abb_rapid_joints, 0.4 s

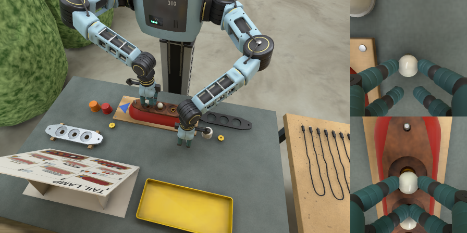R joints 102 9 -112 93 -79 70 75, 422 25 924, 0 0 -100, -100 -8 0, 17, tips 18 -17 131, 19 17 131, -19 6 127, -19 -5 127. L joints 89 40 -110 83 -88 69 47, 528 223 859, 0 0 -100, 100 8 0, 19, tips 19 17 132, 19 -18 131, -19 -13 130, -19 14 130. Torso joints 712. Base. Camera 854 265 1570, -51 -14 -85, -29 96 1
T_ROB_R: MoveAbsJ [101.7,9.1,-111.9,93.2,-78.9,69.7,75.3], vmax, fine, tool0;
T_ROB_R: g_MoveTo 17.2;
T_ROB_R: Set_thumb [18.5,-16.7,130.7];
T_ROB_R: Set_index [18.6,16.7,130.8];
T_ROB_R: Set_middle [-18.6,5.7,127.4];
T_ROB_R: Set_ring [-18.6,-4.8,127.4];
T_ROB_L: MoveAbsJ [89.2,40.3,-110.3,83.0,-88.2,69.4,47.2], vmax, fine, tool0;
T_ROB_L: g_MoveTo 19.2;
T_ROB_L: Set_thumb [18.7,17.0,131.6];
T_ROB_L: Set_index [18.6,-18.4,131.4];
T_ROB_L: Set_middle [-18.6,-13.4,129.8];
T_ROB_L: Set_ring [-18.6,13.7,130.5];
Set_torso [711.8];
Set_base [0.0,0.0,0.0];

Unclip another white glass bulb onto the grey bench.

T_ROB_R: MoveAbsJ [101.7,9.1,-111.9,93.0,-78.8,69.9,75.2], vmax, fine, tool0;
T_ROB_R: g_MoveTo 3.1;
T_ROB_R: Set_thumb [18.4,-7.8,127.7];
T_ROB_R: Set_index [18.6,2.8,125.9];
T_ROB_R: Set_middle [-18.6,2.8,126.4];
T_ROB_R: Set_ring [-18.6,-1.9,126.4];
T_ROB_L: MoveAbsJ [89.1,40.4,-110.2,83.0,-88.1,69.2,47.0], vmax, fine, tool0;
T_ROB_L: g_MoveTo 21.4;
T_ROB_L: Set_thumb [18.7,19.1,131.6];
T_ROB_L: Set_index [18.6,-20.5,131.3];
T_ROB_L: Set_middle [-18.6,-15.4,129.8];
T_ROB_L: Set_ring [-18.6,15.7,130.5];
Set_base [0.0,-0.2,0.0];
